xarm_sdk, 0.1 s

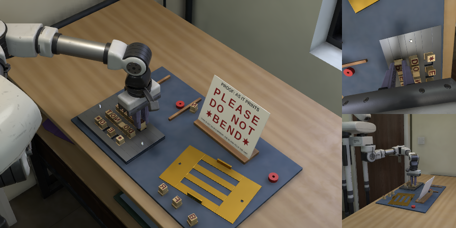R 653 -21 52, 0 0 -100, -98 20 0, 16. Base. Camera -46 -636 1036, 56 41 -72, 59 -81 0
arm.set_servo_cartesian([652.7, -20.6, 52.4, 179.8, -0.3, -101.5])
arm.set_gripper_position(122)
base.move(0.0, 0.0, 0.0)

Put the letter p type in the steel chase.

arm.set_servo_cartesian([652.7, -20.6, 47.4, 179.9, -0.3, -101.5])
arm.set_gripper_position(0)
base.move(0.2, 0.0, 0.0)
